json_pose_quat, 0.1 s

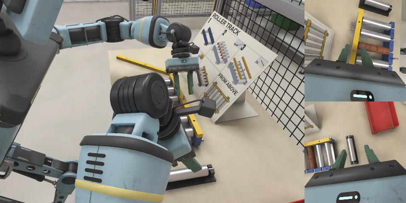R 549 -203 176, 53 6 -85, 10 -99 0, 55. L 617 117 97, 6 -64 -77, -100 -9 0, 36. Base. Camera 425 -473 564, 10 76 -65, 99 -10 4
{"right": {"position": [0.549, -0.203, 0.176], "rotation": [0.016, -0.960, -0.048, -0.277], "gripper": 0.055}, "left": {"position": [0.617, 0.117, 0.097], "rotation": [0.231, 0.695, -0.632, 0.253], "gripper": 0.036}, "base": [0.000, 0.000, 0.000]}

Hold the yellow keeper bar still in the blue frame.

{"right": {"position": [0.549, -0.203, 0.177]}, "left": {"position": [0.617, 0.117, 0.077], "rotation": [0.230, 0.697, -0.630, 0.254]}}
